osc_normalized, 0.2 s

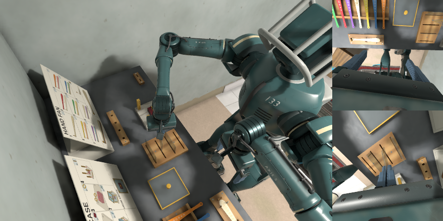R 458 -79 920, 2 0 -100, 99 -14 2, 2. L 307 172 1071, 0 0 -100, 0 -100 0, 110. Base. Camera 622 386 1768, -22 -55 -81, -95 32 4

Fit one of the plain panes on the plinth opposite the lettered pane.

[0.002, -0.058, 0.102, 0.013, 0.003, -0.419, 1.00, 0.000, 0.000, 0.000, 0.000, 0.000, 0.000, -1.00, 0.000, 0.000, 0.000]
